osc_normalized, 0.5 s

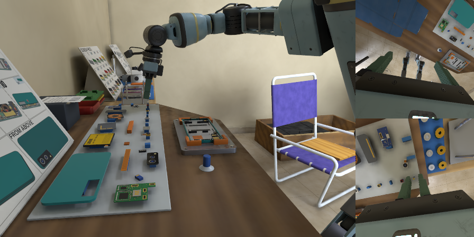R 463 -620 40, 17 -5 -98, -26 -97 0, 20. L 500 73 284, 0 0 -100, 0 -100 0, 110. Base. Camera 669 261 226, -33 -90 -30, -94 35 -1

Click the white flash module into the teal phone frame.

[0.020, 0.021, -0.078, 0.005, 0.011, 0.000, 0.64, 0.000, 0.000, 0.000, 0.000, 0.000, 0.000, -1.00, 0.000, 0.000, 0.000]
